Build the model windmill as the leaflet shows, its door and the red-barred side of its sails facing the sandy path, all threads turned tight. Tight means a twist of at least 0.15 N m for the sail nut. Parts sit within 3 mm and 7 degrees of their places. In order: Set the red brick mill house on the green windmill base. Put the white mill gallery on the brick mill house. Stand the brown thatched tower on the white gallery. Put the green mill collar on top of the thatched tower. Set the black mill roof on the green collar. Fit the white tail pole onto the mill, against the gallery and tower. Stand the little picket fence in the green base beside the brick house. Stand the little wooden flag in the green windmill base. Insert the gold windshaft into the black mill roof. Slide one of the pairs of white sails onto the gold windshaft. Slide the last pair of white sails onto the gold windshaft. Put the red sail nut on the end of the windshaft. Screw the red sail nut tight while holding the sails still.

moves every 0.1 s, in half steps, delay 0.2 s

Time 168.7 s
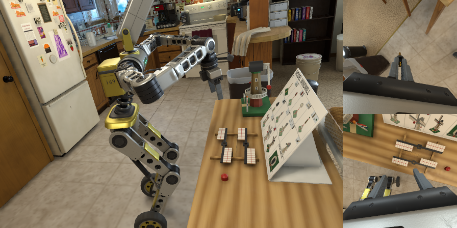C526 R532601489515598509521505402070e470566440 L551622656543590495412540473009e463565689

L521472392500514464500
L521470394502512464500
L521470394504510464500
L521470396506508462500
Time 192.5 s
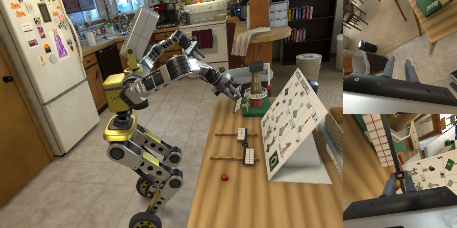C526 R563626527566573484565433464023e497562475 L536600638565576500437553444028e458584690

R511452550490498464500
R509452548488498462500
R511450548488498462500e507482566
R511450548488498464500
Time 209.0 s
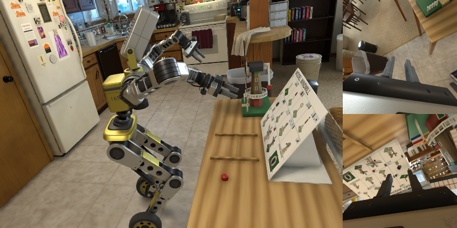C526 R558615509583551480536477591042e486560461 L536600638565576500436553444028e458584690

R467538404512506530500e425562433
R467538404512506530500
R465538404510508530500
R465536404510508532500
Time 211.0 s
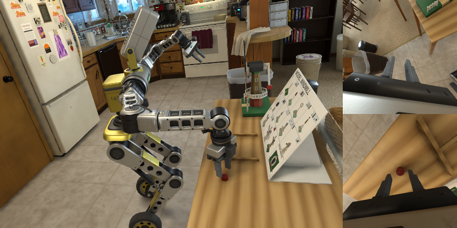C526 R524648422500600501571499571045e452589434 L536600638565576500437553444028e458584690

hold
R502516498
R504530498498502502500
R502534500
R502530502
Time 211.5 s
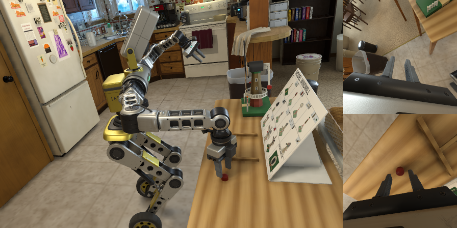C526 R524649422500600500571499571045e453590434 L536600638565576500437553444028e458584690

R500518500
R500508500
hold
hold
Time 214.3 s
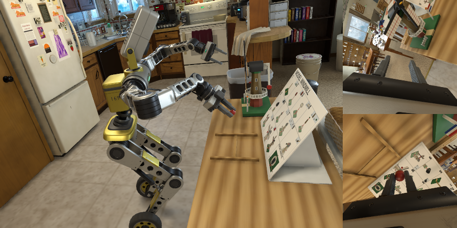C526 R549624490570570485551466579025e466581439 L566596609575540448453588501052e471587686

R531460596492498468500 L536494466504522472500
R531458596492500468500 L536494466504522472500
R531458596492500470500e575472593 L536494466504520472500
R529458596492498470500e565476597 L536494468504520470503
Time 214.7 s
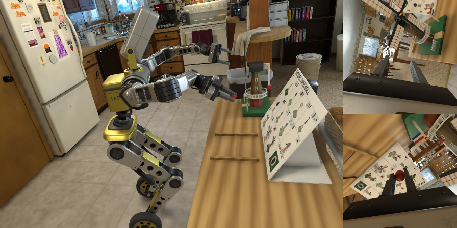C526 R556615511584550481542461582025e485574452 L574595601572526436473596509056e477589682

R527458596492498468500e557484599 L534494468504520470500
R527458596490498468500 L530496470504518474500
R527458598490498468500e537480610 L522496476504514480500
R525458596492498470500e517456620 L516496484504510484500
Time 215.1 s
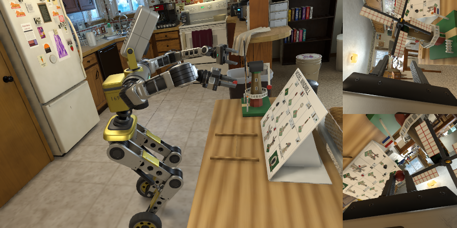C526 R562607529593531479533458584025e500569473 L580593595567514427493599513059e486597677

R525458592492498470500e505458616 L508498492502506490500
R523464582492498474500e499474602 L502500498
R527476554494498482500e495482572
R528484526498498490500e496490538
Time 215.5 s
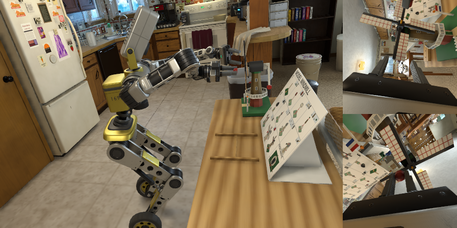C526 R569598550597507478522458588025e505562498 L584593591562508422506599515059e490605672

R518494508500500496500
hold
hold
hold
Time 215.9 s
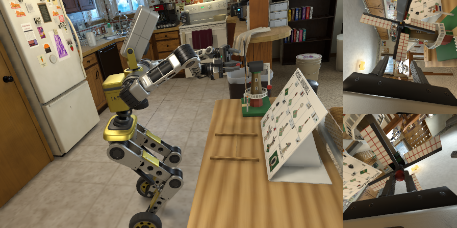C526 R574594558598497479518458589025e505560509 L584593591562508422506599515059e490605672

hold
R504500500 L512500484
R508500498 L526502468
R510502498 L532504462
R508502498 L528502468498500500500
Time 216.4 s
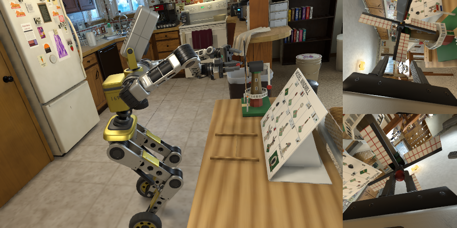C526 R574594558598497479518458589025e505560509 L585593589562508422506599515059e491605671

R504500500 L516500482
hold
hold
L498500500500500500469
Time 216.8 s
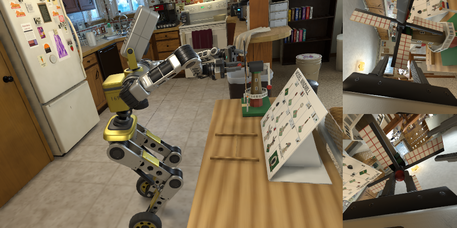C526 R576594557598497479518458589025e505560508 L590593583562507422506599514059e497605664

hold
hold
hold
R502500500
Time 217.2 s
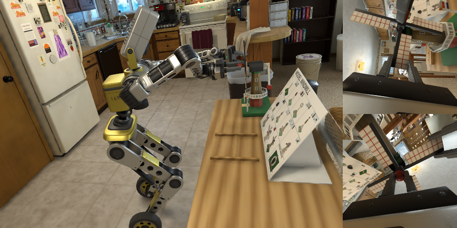C526 R576594557598497479518458589025e505560508 L590594583562507422506599514039e497605664

R506500498
R512500498
R514500498
R514500498506498498500
R508500498540498492500 L502502500498500500500
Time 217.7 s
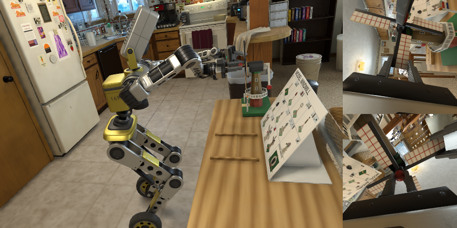C526 R578594557598497479518458589025e506561508 L590594583562507422506599514039e497605664

R502500498578498485500e512526484 L502506500494500500500
R502500500596498481500e506514494 L502508500492500502500
R502500500598498481500e500500502 L500508500490500502500
R502500500598498481500e500500500 L500508500492500502500
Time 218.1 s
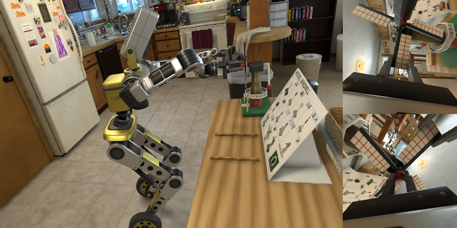C526 R579594557598497479512426567025e507564506 L590594583561505421506599512039e497607664

R502500500598498481500e500502500 L502508498492500502500
R502500500598498481500e502504498 L502508498492502502500
R502500500598498481500e502502500 L502508498490500502500
R502500500600498479500e500498502 L500508498492500502500
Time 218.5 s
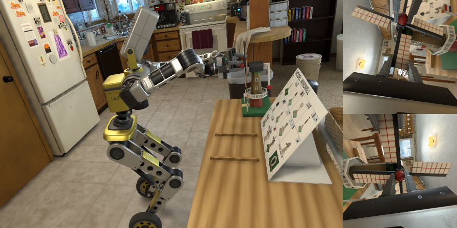C526 R579594557598498478498400500025e507565506 L590596583561502421504600505039e496611663

R502500500598498479500e498496502 L500508498492500500500
R502500500598496481500e500502500 L502508498492500502500
R502500500598496481500e498498500 L502508498492502502500
R502500500598498479500e500502500 L502508500492502502500
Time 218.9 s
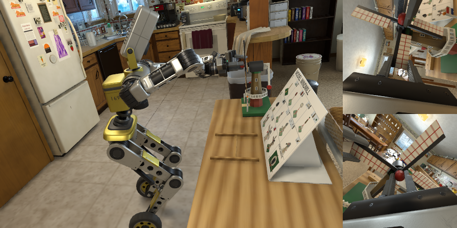C526 R579594557598498478485422440025e507564506 L590597583561498421504600500039e496615662

R502500500598498479500e502502500 L500510500492500502500
R502500500600498481500e502504498 L500508500492500502500
R502500500600498481500e502504498 L500508500492500502500
R502500500598498479500e506516490
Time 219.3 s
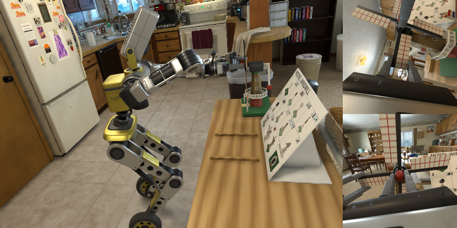C526 R579594557598498479479495402025e507565506 L590599582560493421502600493039e496619660

R502500498592498481500
R500500498558498489500
R500500498520500496500
hold
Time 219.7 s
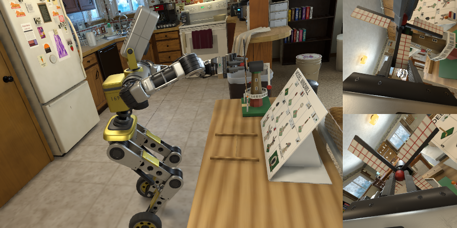C526 R579594557598498479484561422025e509569504 L590600582560492421501600490039e495621659

hold
hold
R502500498500500500510
R502500498500500500509
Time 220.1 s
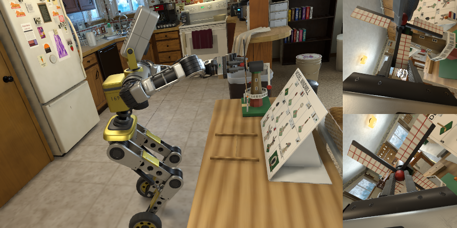C526 R579594557598498479485563424025e509570503 L590600582560492421501600490039e495621659

hold
hold
R498500502492500502500
R498500502454502509500
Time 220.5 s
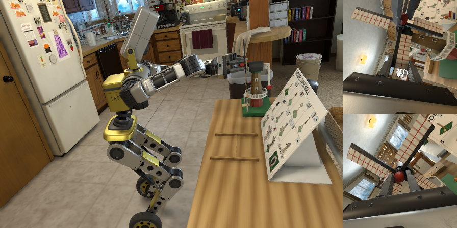C526 R579594557598498479485563424034e509570503 L590600583560492421501600490039e495621659

R500500502414504515500e484456528
R500498500396504519500
R500500500394504521500
R500502500394504523500e472454536
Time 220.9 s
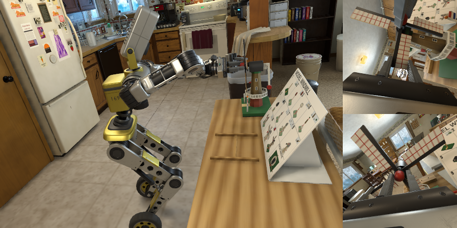C526 R579594557598497478480524405034e508566506 L590600583560492421501600490039e495621659

R500500500394504523500
R500498500394504521500
R500500500394502521500
R500500500394504523500e478476528
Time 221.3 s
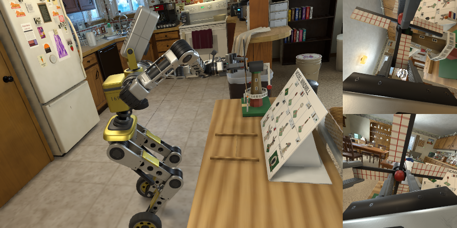C526 R579594557598497478480446419034e502556514 L590600582560492421501600490039e495621659

R498500500392504523500e492490512
R500500500392504521500e498496502
R500500500394502521500e500500498
R500500500394502521500e502502496
